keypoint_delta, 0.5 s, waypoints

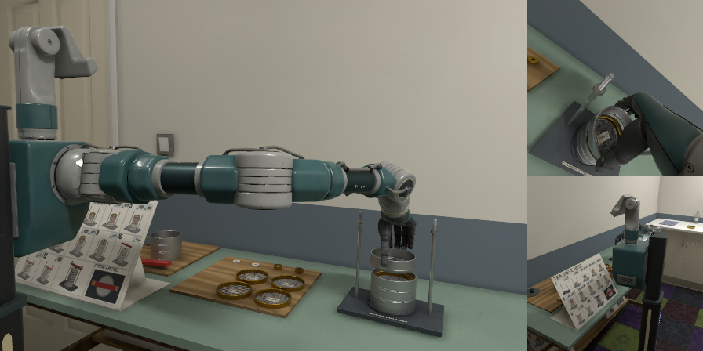R 313 274 875, 1 100 2, 47 -2 88, 96, tips 15 -13 122, 21 100 126, 4 101 125, -12 99 122, -28 97 106. Base. Camera 416, 0 10 100, 100 -2 0

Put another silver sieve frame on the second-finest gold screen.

R502509499507500512495500490t498530503i499481503m501485501r501493501l500500500
